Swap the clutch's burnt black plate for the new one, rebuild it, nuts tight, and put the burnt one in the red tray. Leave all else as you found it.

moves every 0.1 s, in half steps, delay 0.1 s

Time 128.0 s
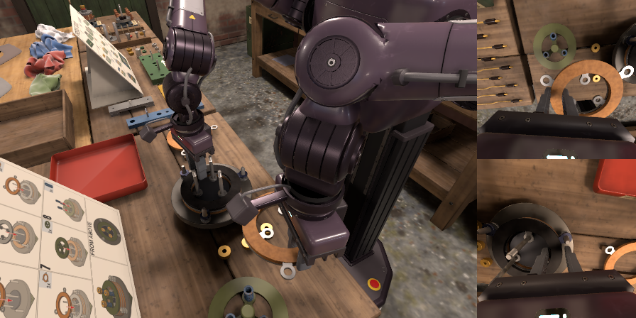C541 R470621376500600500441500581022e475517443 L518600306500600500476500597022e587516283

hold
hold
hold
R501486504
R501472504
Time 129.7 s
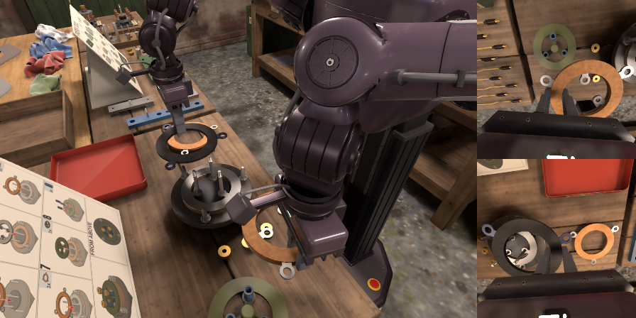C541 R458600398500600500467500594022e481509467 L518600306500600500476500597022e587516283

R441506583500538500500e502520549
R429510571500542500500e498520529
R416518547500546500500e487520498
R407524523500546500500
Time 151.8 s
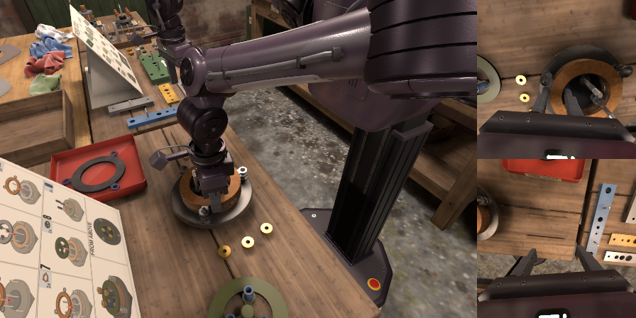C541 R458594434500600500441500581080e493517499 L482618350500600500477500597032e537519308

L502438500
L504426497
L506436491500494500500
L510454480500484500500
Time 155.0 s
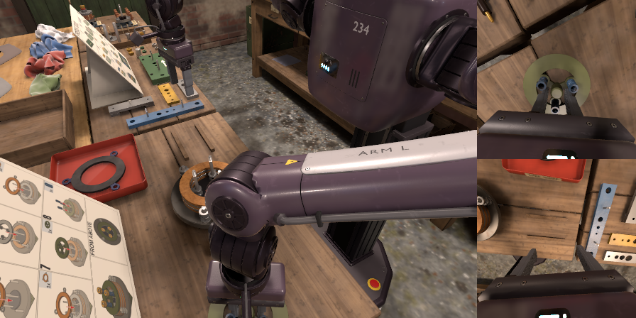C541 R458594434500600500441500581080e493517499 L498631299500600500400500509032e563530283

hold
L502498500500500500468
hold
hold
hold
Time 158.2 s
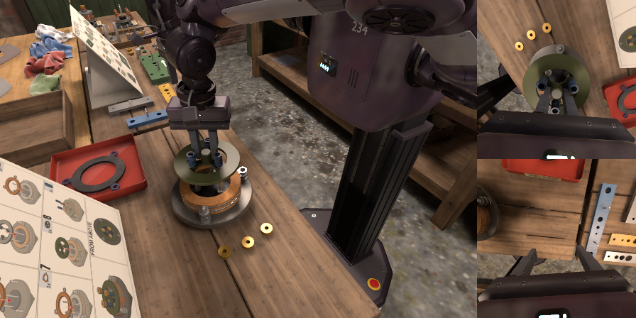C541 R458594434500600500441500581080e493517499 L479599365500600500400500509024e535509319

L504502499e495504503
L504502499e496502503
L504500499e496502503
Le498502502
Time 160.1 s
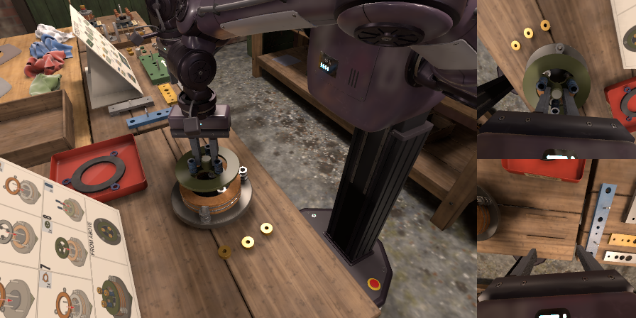C541 R458594434500600500441500581080e493517499 L479604365500600500400500509024e534512318

L504528499
L502522500
L504518499
L504514499e495506503
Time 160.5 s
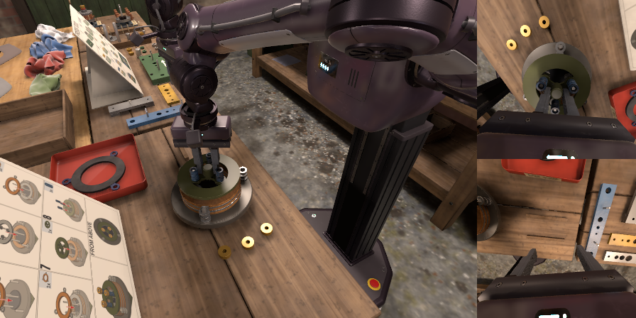C541 R458594434500600500441500581080e493517499 L479611365500600500400500509024e532516318

L504512499e495506503
L504508499e495506503
Le496504503
hold
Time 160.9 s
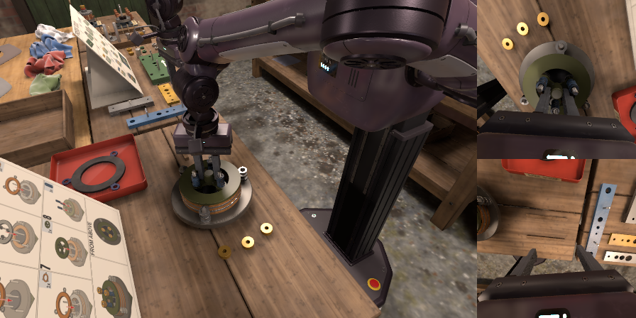C541 R458594434500600500441500581080e493517499 L479614365500600500400500509024e531517318

L502496500
hold
L502500500500500500514
L504500499500500500508
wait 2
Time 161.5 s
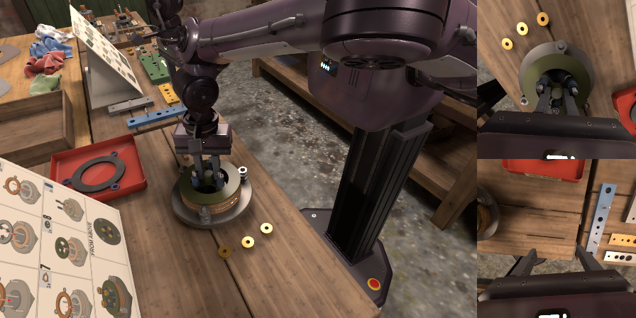C541 R458594434500600500441500581080e493517499 L479614365500600500400500509033e531517318

hold
hold
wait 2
L502478500
L502456498
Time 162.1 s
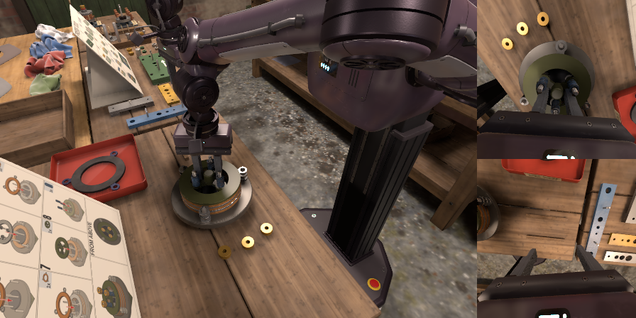C541 R458594434500600500441500581080e493517499 L479612365500600500400500509032e531516318

L503440495e517468503
L506438491502496500511e520468500
L510456469500484500500
L515480444500470500500
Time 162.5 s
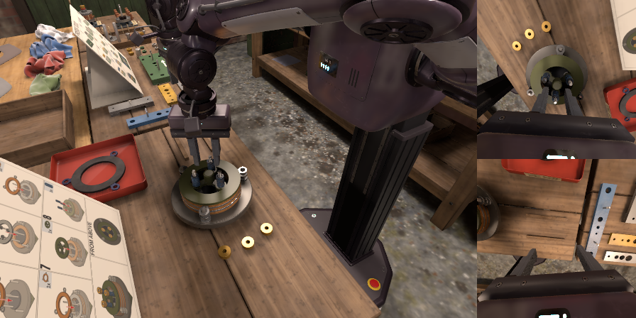C541 R458594435500600500441500581080e493517499 L480600360500600500400500500032e536510316

L519494419500456500500e536494454
L521500400500446500500e544490453
L522504398500444500500e544502446
L524516404500444500500e538518447
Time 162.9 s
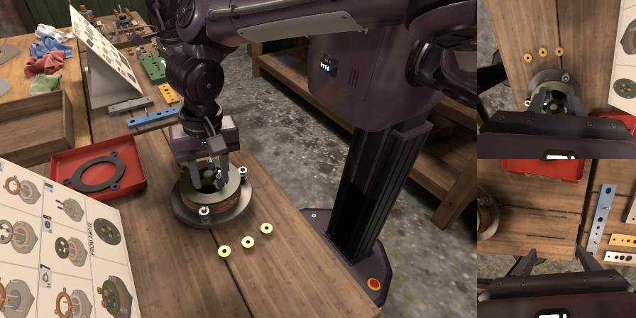C541 R458594434500600500441500581080e493517499 L484600342500600500406500466043e546510304

L519544421500450500500
L513568442500458500500
L508584468500470500500
L504588489498480500500
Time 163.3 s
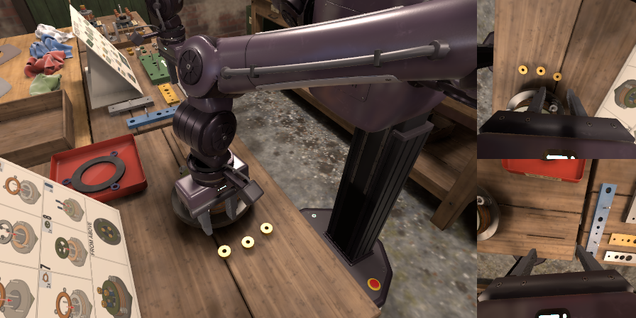C541 R458594434500600500441500581080e493517499 L486614329500600501422500437043e549519296

L504572497498486500500
L504546499500492500500
L502522502
hold
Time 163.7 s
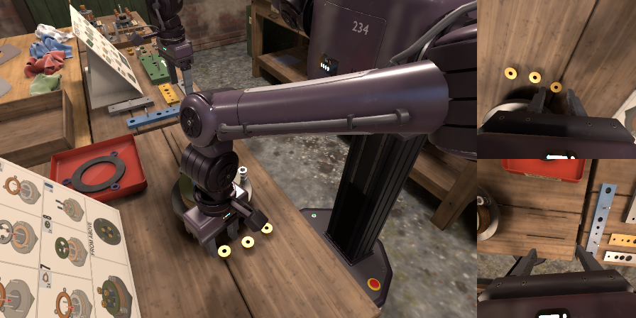C541 R458594434500600500441500581080e493517499 L487626328500600500427500432043e546525295

hold
hold
L504514499
L504528497
L504532497
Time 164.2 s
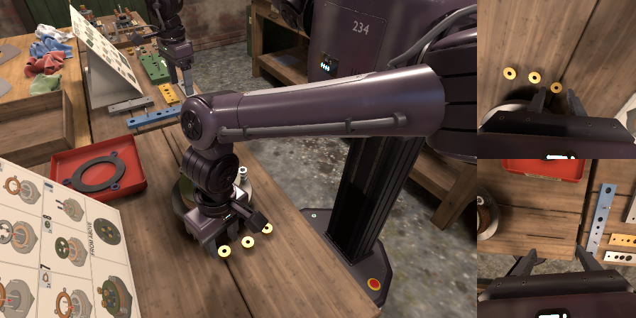C541 R458594434500600500441500581080e493517499 L487628328501600500427500432043e545527295

L504528499
L504516499
hold
hold
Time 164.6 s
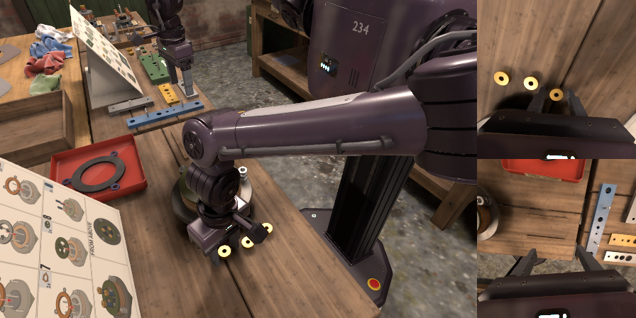C541 R458594434500600500441500581080e493517499 L487633328500600500427500432043e544529295

L502498500500500502460
L502498500500500502460
L502500500500500500460
hold
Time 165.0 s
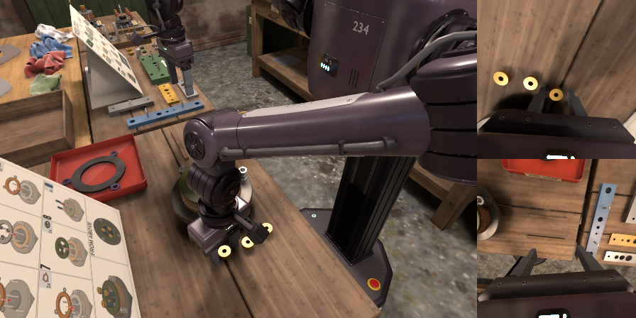C541 R458594434500600500441500581080e493517499 L487633328500600500427500432028e544529295

L504498501500500500472
hold
hold
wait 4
L502478500500496500500
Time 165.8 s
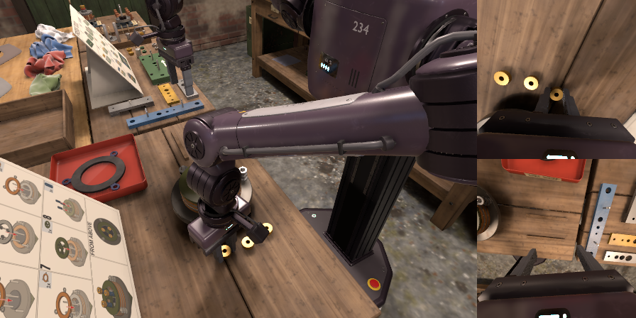C541 R458594434500600500441500581080e493517499 L487633328500600500427500432024e544529295

L502454500500492500500
L504428499500490500500
L502408500500486500500e517458505
L501398504500482500500e516452509
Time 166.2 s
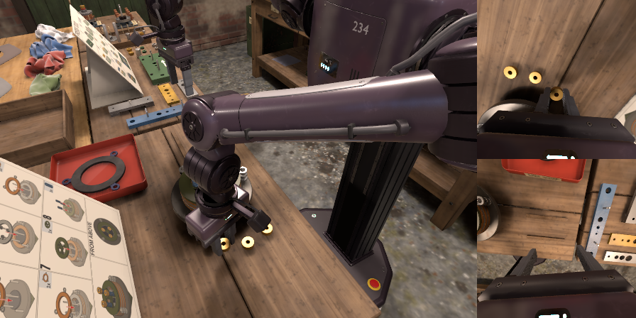C541 R458594434500600500441500581080e493517499 L487618328500600500433500426024e548523294

L501400516500478500500e510446520
L496418542500470500500e495446538
L491440567500462498500e480450551
L489466588500458498500e464472554
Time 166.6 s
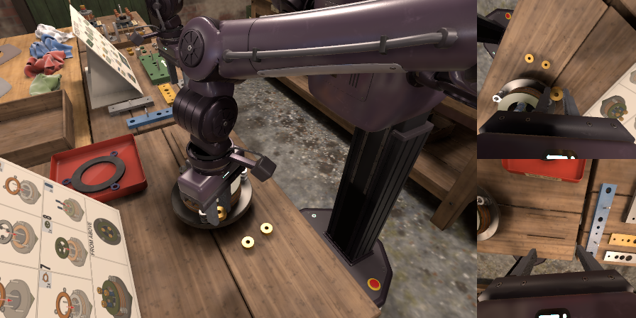C541 R458594434500600500441500581080e493517499 L486601335500600500448500415024e549511301

L485486599500456500500e454492554
L486498603502456500500e453494560
L487498600502456502500e455496562
L489498590500460502500e458506555
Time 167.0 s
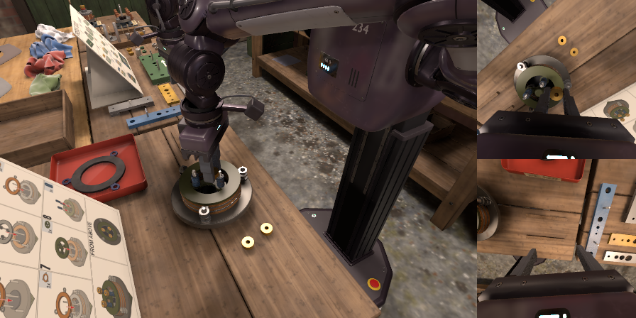C541 R458594434500600500441500581080e493517499 L482599360500600500484500401024e539508315

L491500577500468502500e463512548
L496508550502478500500
L500516522502488500500
L501514506
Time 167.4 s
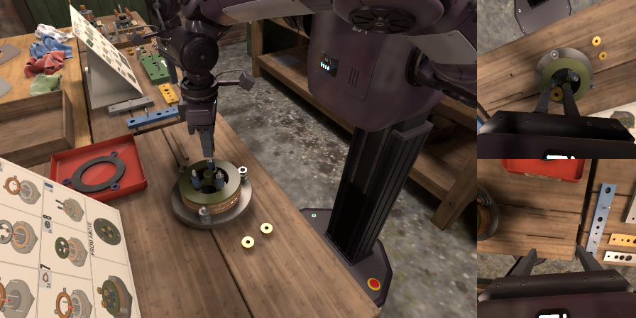C541 R458594435500600500441500581080e493517499 L480600372500600500502500400024e533511321

L502510500
L504504499
hold
hold
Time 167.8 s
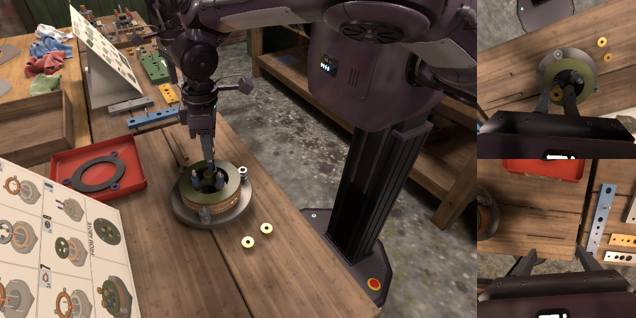C541 R458594434500600500441500581080e493517499 L480602372500600500502500400024e532512321

hold
L502500498
L502502498
L504504499
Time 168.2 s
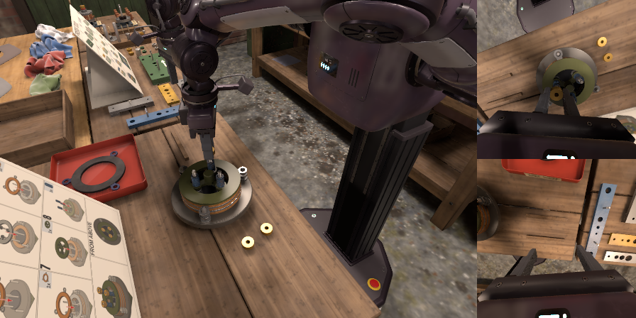C541 R458594434500600500441500581080e493517499 L480603372500600500502500400024e532512321

L504506499
L504508499
L502510500
L502510500
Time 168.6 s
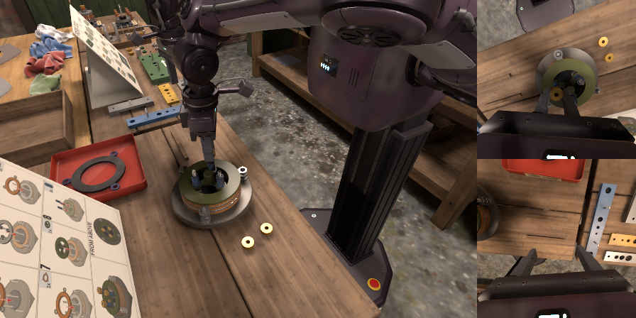C541 R458594434500600500441500581080e493517499 L480604372500600500501500400024e531513321

L504510499500506500500
L504506499498544500500
L502502498500586500500e505478517
L502502498500604500500
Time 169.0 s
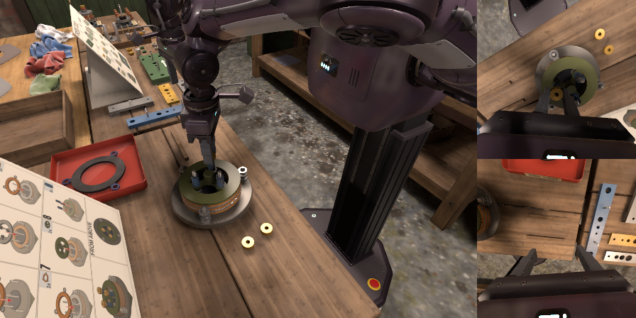C541 R458594434500600500441500581080e493517499 L480606372500600500469500405024e532511323

L502502498500608502500
L502502498500608502500e508474521
L502502498500608500500
L502502498500608500500
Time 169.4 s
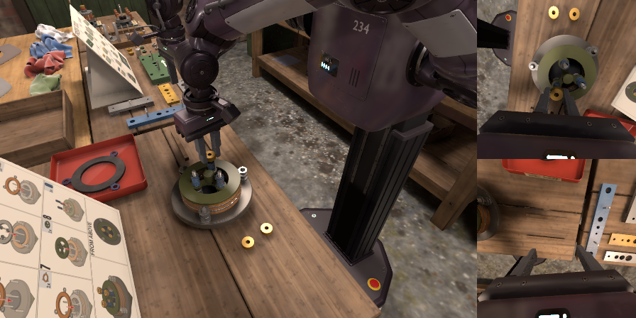C541 R458594434500600500441500581080e493517498 L480606372500600500405500468024e534505327

L502502498500608502500e509476527
L502502498500608502500
L502502498498608502500
L502502500500606502500e511478533
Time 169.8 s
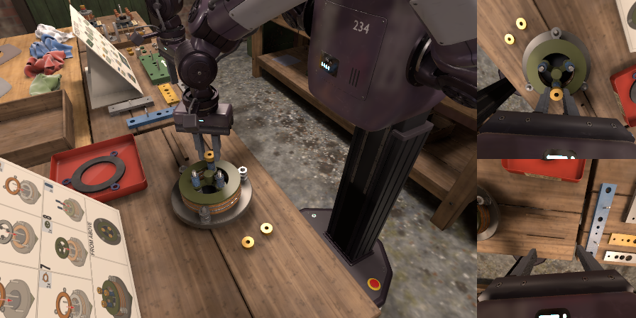C541 R458594434500600500441500581080e493517498 L480606372500600500408500539024e537500332

L502502500500606500500
L502502500500608502500
L502502498500608502500e504490520
L502502498500608500500e498498511
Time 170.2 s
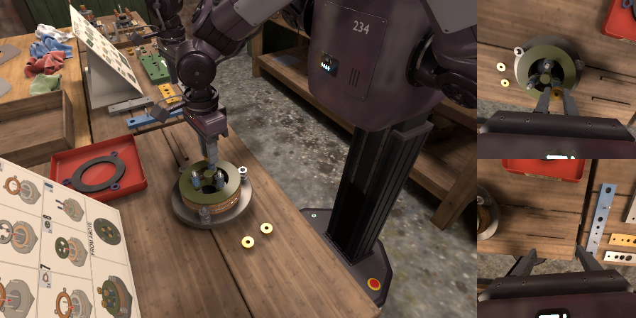C541 R458594434500600500441500581080e493517498 L480606372500600500475500597024e539495338

L502502498500608500500e494506499
L502502500500608502500e496506499
L502502500500606502500e496504503
L502502500500606500500e496504503
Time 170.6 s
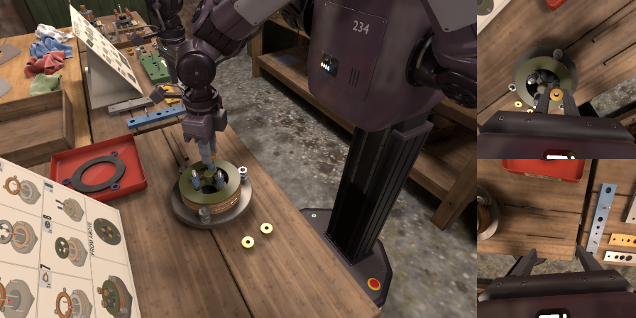C541 R458594434500600500441500581080e493517498 L480606372500600500554500584024e539496338

L502502500500608500500e496504501
L502502498500608502500e496502503
L502502498500608500500e496502503
L502502498500608500500e496504501
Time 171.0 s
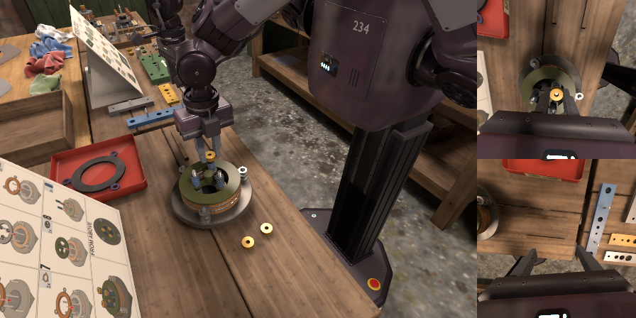C541 R458594434500600500441500581080e493517498 L480606372500600500599500517024e539495339

L502502498500606500500e496504499
L502504498500606500500e496502503
L502504498500608500500e497502505
L502504498500608500500
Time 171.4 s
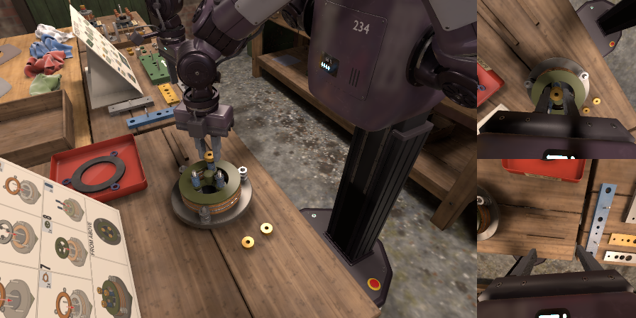C541 R458594434500600500441500581080e493517498 L480606372500600500586500448024e540495339

L502504498500600500500
L502502498500562500500
L502502498500522500500
hold
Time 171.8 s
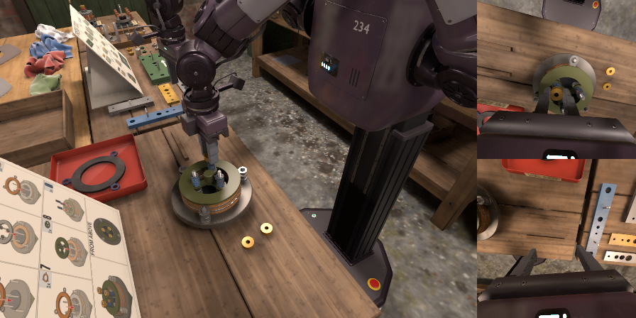C541 R458594434500600500441500581080e493517498 L480606372500600500552500414024e541493342

hold
L502500498500496500514
L502498498500486500510
L502498498500448500500
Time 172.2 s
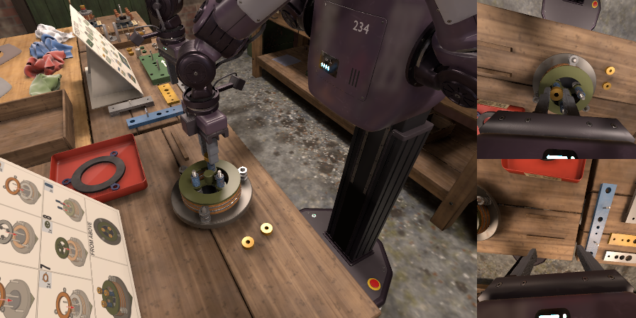C541 R458594434500600500441500581080e493517498 L480606372500600500560500420024e541493342

L502498498500410500500
L502498500500396500500
L504500499500394500500
L504500499500394500500
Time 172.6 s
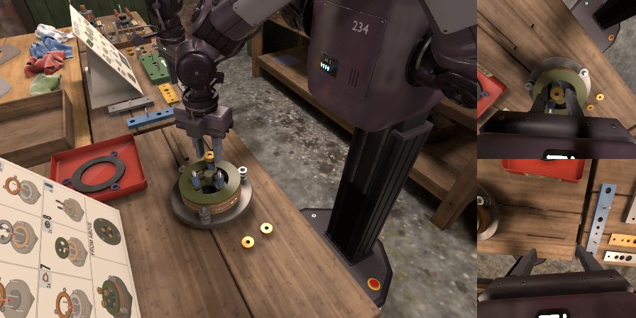C541 R458594434500600500441500581080e493517499 L480606372500600500599500487034e538498335

L502498500500392502500
L502498500500392502500
L504498499500394500500
L504500499500394500500
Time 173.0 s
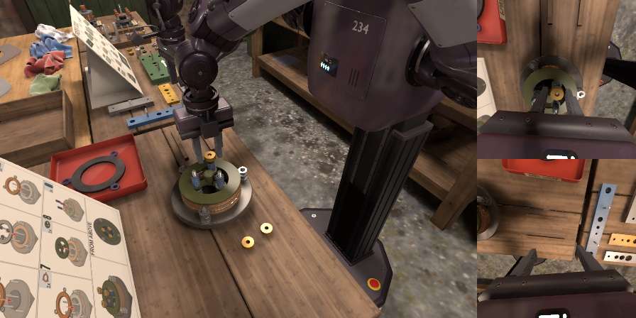C541 R458594434500600500441500581080e493517499 L480606372500600500576500564034e535503328

L502500500500394500500e487526486
L502498500500394500500
L504498499500394500500
L504500499500394500500
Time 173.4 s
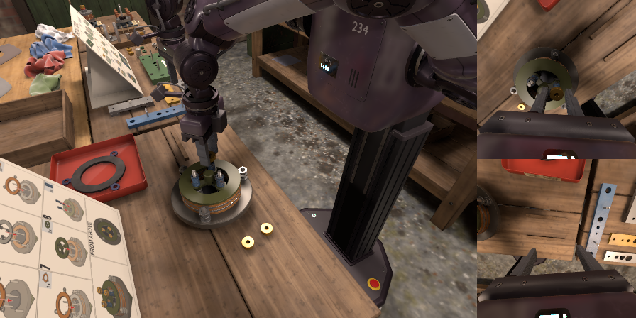C541 R458594434500600500441500581080e493517499 L480606372500600500515500599034e533509324

L504500499500394500500
L504498499500392500500e488524492
L502498500500392500500e494510499
L502500500500394500500e495506503
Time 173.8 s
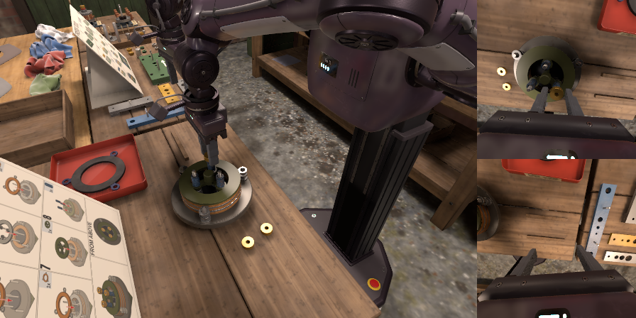C541 R458594434500600500441500581080e493517499 L480606372500600500429500571034e531514321

L504500499500394500500e495504505
L504498499500394500500e496504503
L504498499500394500500e499498506
L504500499500392500500e496504503
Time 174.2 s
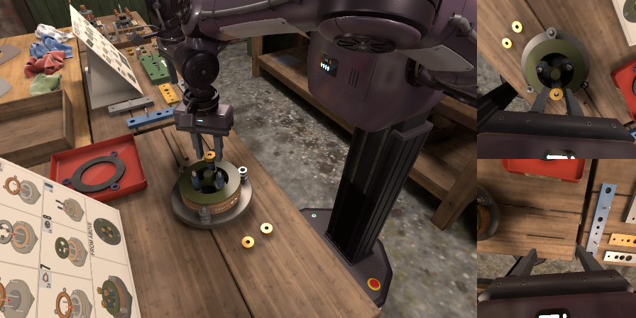C541 R458594434500600500441500581080e493517499 L480606372500600500400500496034e531514321

L504498499500392500500e496502503
L502498498500394500500e497500505
L502500500500394500500e499500504
L504500499500394500500e496506503
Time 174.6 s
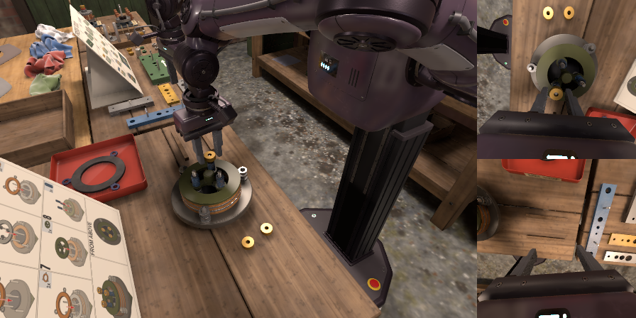C541 R458594434500600500441500581080e493517499 L480606372500600500435500424034e531514322

L504498499500394500500e498502502
L502498500500392500500
L504498499500402500466e493520493
L504500497500444500500
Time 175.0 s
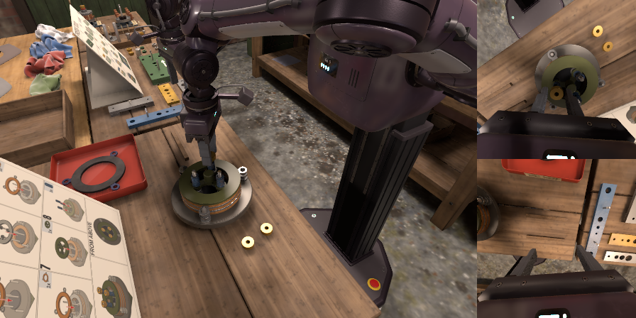C541 R458594434500600500441500581080e493517499 L480606372500600500499500400034e530517321

L502500498500494500500
L502498502500548502500
L504498501500588502500e506478511
L504498499500604500500
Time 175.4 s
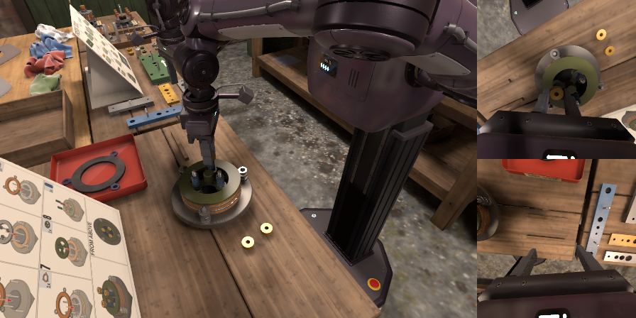C541 R458594434500600500441500581080e493517499 L480606372500600500461500408024e531514321

L504498499500606500500
L504498497500606500500e508474519
L504498497500608500500
L504500497500608500500
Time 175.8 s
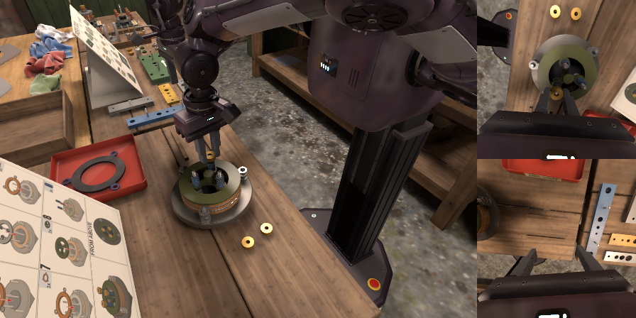C541 R458594434500600500441500581080e493517499 L480606372500600500406500466024e533509324

L504500497498606500500e509472527
L502500498500606500500
L502500498500606500500
L502500498498608500500e510474531
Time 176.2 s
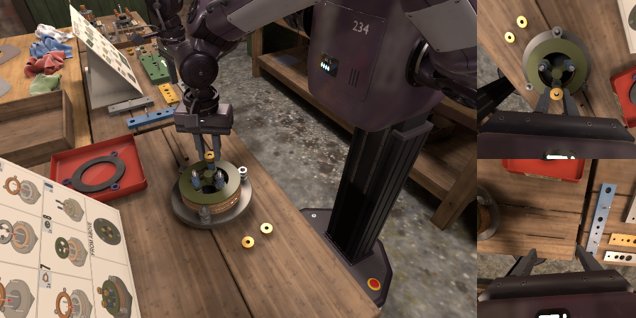C541 R458594434500600500441500581080e493517498 L480606372500600500411500546024e535503329

L502500498498606500500
L502500498500606500500
L502500498500606502500e511478533
L502500498500606502500
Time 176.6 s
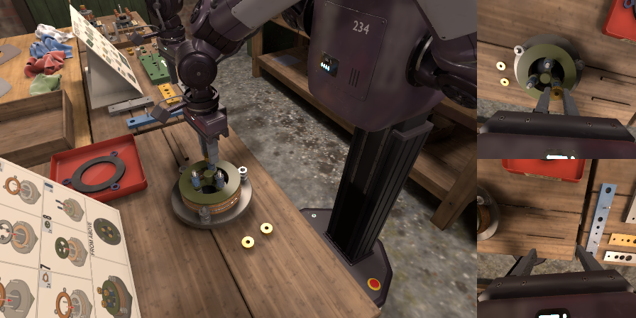C541 R458594434500600500441500581080e493517498 L480606372500600500464500593024e538497336

L502500498500608502500e504490522
L502500498500608502500e500500508
L500500498500606502500e497502505
L500500500500606502500e496504501
